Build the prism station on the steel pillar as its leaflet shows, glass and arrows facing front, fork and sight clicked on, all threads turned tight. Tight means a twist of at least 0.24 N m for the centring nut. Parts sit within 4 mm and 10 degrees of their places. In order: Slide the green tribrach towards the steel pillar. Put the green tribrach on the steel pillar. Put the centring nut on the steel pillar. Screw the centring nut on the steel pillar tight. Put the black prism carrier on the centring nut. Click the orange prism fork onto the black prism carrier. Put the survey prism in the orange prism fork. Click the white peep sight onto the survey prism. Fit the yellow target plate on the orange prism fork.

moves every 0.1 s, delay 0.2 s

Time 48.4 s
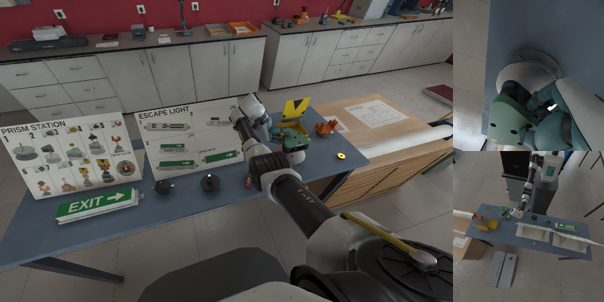C548 R568630386598517489483599500007t514537624i523558626m506559625r490542558l478541553e529595318

R500504497
R500496498
Rt503521493i498487495m500490495r500500499
hold
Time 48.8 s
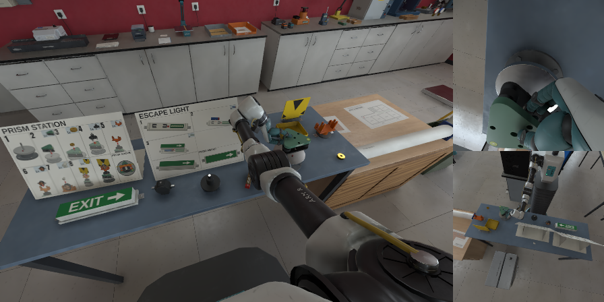C548 R568631387598515489485599500007t513534624i523555625m505556624r490543557l478542551e529594318

hold
hold
Rt502519493i497485493m499488493
R500497497502500500500
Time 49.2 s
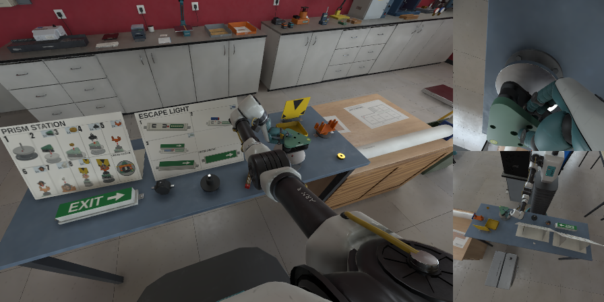C548 R568631386598516489484599500007t513536624i523557625m506557625r490543556l478542551e529594318

R500496496505499501500
R500496496506499501500
Rt502518494m500490494
R499498497
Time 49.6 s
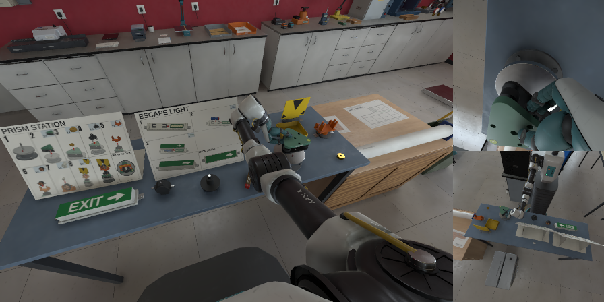C548 R568631386598517490483599503007t513536624i522557625m505557625r490543556l478542551e530597317

hold
R499499498500500499500t501518494i498484493m500489494
R499499499m500488493
R499500499
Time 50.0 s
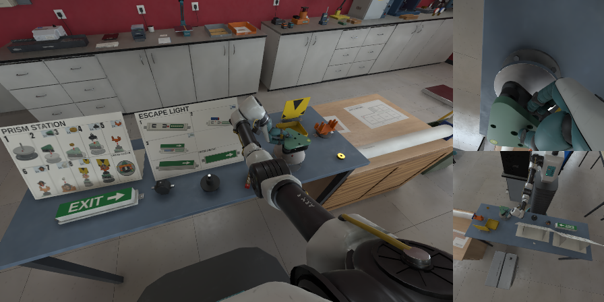C548 R568631386598518491483598506007t513536624i522557625m505557625r490543556l478542551e530599315

hold
R500500498
R500501498
hold
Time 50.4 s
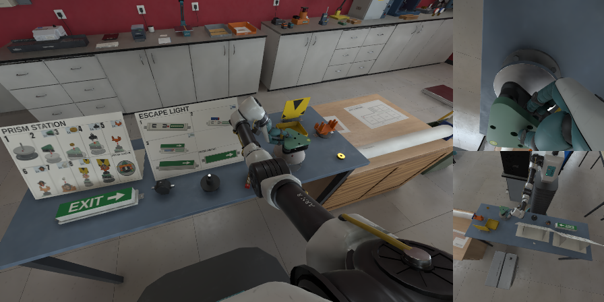C548 R568631386598517491484598506007t512535624i523556625m505557624r490543556l478542551e530599316

R500501498500500500500i498486494m500490495
R500497498
hold
hold
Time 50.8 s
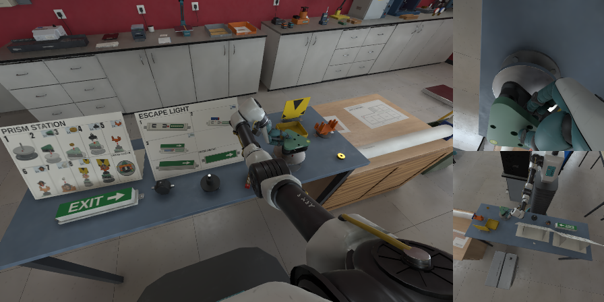C548 R568633386598517491483598506007t512535624i524556625m505557625r490543556l478542551e530599315

R499501497
R499506498500499499500t501517494i496484493m500489494
R499509498
R500508498
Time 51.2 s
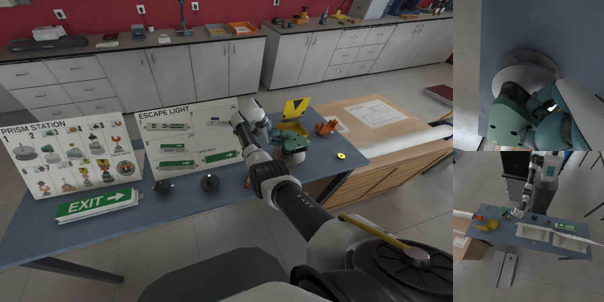C548 R568633386598518491483598506007t512536624i525557625m506557625r490543556l478542551e530600315

R500504498
hold
hold
hold
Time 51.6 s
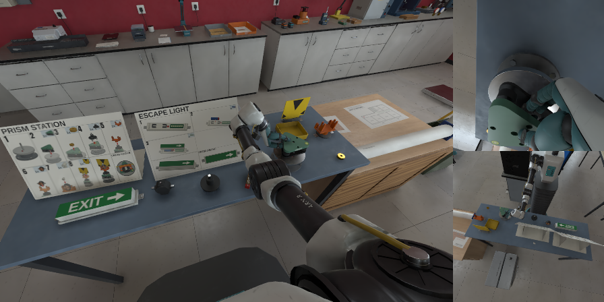C548 R568637386598517492483598506007t512536624i524556625m507558625r490543556l478542551e530600314

R499502497502503499500
R499506497503505499500t502517494
R500508498503503500500
R500506498501501502500
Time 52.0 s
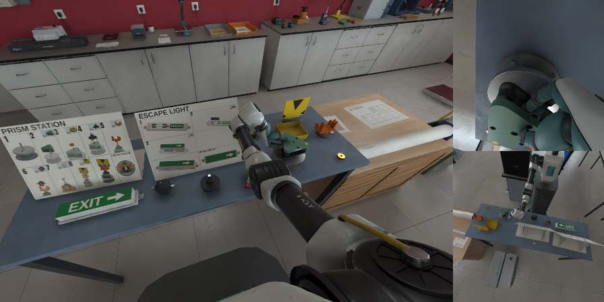C548 R568638386598517491484598507007t512536624i524556625m507558625r490543556l478542551e530600315

R500506497501500505500
R500504498501500506500t503518494m498489494
Rm498488493
R499499497500500502500
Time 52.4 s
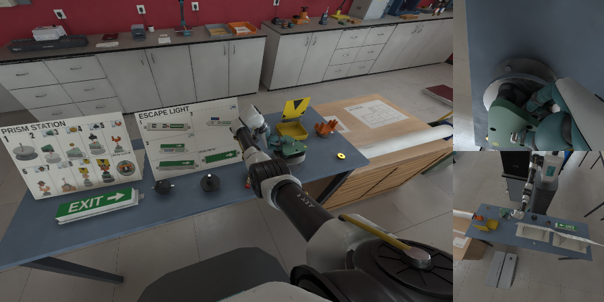C548 R568642386597520489481598511007t512535624i524556625m507557625r490543556l478542551e530599315

R499498498t504519494m500487492
hold
hold
R499497498500500500500
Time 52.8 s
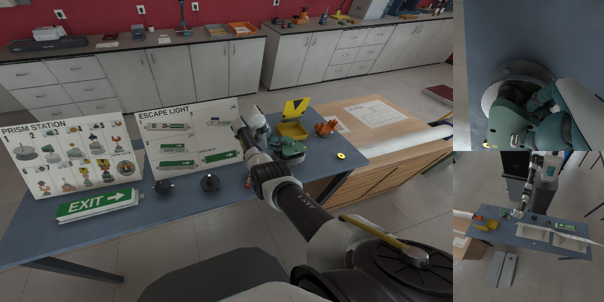C548 R568642386596524489477597511007t512534624i524555625m506557624r490543556l478542551e531600315

hold
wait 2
R499498498501500505500t502512497i498491496m499492496
R499497497501499509500t500502499i500498499m500499499
R500497497501499511500t500498500i500502500m500502500
